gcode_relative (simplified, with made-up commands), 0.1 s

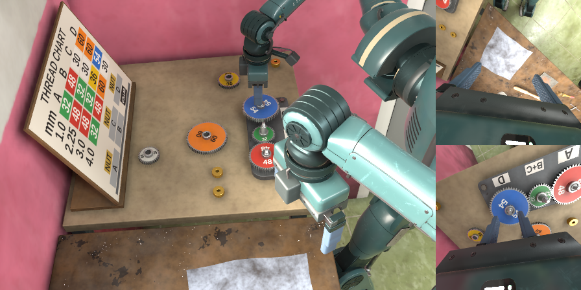R 220 -471 91, 0 0 -100, 51 86 0, 40. L 416 12 349, 0 0 -100, 0 100 0, 110. Base. Camera 665 317 979, -24 -59 -77, -89 45 -7

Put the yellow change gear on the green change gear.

T1 G91 G1 X0.2 Y-20.5 Z-3.0 A0.2 B0.1 C-1.0 S39.7
